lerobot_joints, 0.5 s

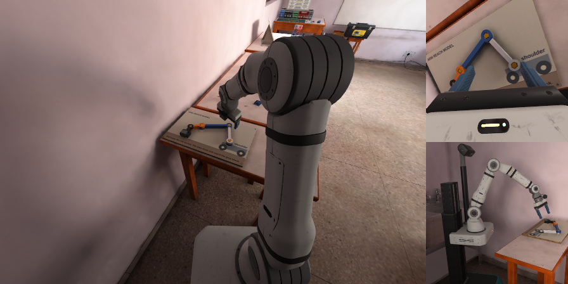R joints -12 20 108 -16 31 -112, 624 86 160, 40 -6 -92, -64 -73 -23, 90. Torso joints 421. Base. Camera 4 152 657, 69 2 -73, 2 -100 0
{"j1.pos": -11.9, "j2.pos": 19.5, "j3.pos": 108.0, "j4.pos": -16.2, "j5.pos": 31.3, "j6.pos": -112.2, "grip.pos": 82, "t1.pos": 420.7, "forward.pos": 0.0, "left.pos": 0.0, "turn_left.pos": 0.0}

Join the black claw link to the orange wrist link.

{"done": true}
